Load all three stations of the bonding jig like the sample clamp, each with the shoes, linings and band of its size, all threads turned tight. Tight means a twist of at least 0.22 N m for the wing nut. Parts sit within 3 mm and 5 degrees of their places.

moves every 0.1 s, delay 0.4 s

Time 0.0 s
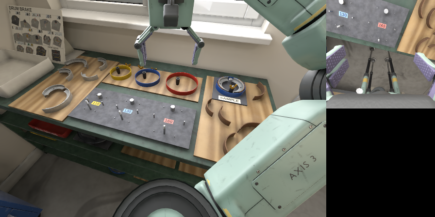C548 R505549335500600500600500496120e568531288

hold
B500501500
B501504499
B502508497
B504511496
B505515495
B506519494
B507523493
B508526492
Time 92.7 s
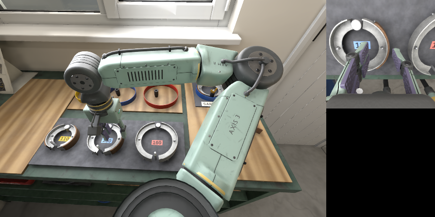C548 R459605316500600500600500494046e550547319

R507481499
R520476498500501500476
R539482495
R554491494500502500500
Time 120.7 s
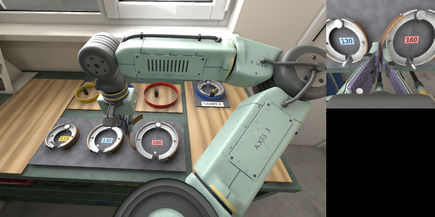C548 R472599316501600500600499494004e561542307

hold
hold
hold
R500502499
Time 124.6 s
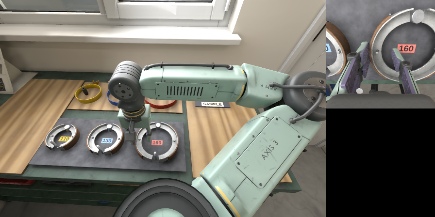C548 R481610315500600500600500496043e570551301

R500494500e500496498
hold
hold
hold
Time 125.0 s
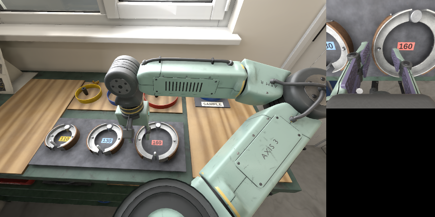C548 R480606315500600500600500496043e569549301

hold
B499501500
B498502500
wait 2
B500501500
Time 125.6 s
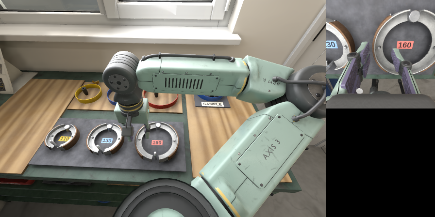C548 R480605315500600500600500496043e569548301

B499502500
B498503500
B497504500
B496505500
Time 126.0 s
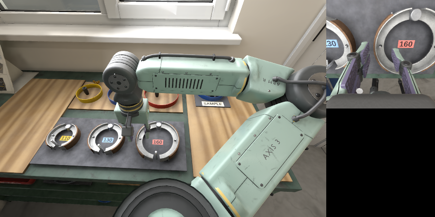C548 R480605315500600500600500496043e569548301

B496505500
B495506499
B495507499
B495507500
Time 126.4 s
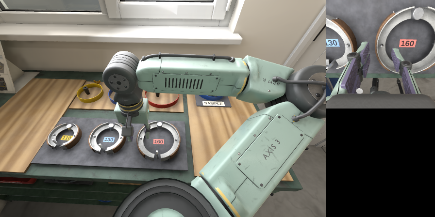C548 R480605315500600500600500496043e569548300

B494507500
B494508500
B494508500
B494508500
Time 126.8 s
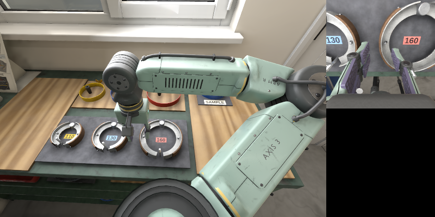C548 R480605315500600500600500496043e569548301

B493509499
B493509499
B493509500
B493509500
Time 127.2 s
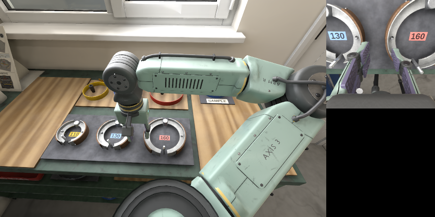C548 R480605315500600500600500496043e569548301

B494508500
B494508500
B494508500
B494508499
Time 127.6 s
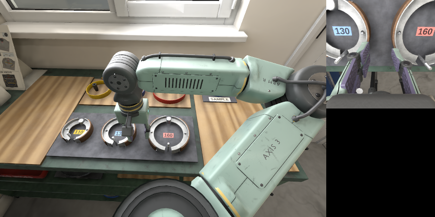C548 R480605315500600500600500496043e569548301

B495507499
B495506500
B496506500
B496505500
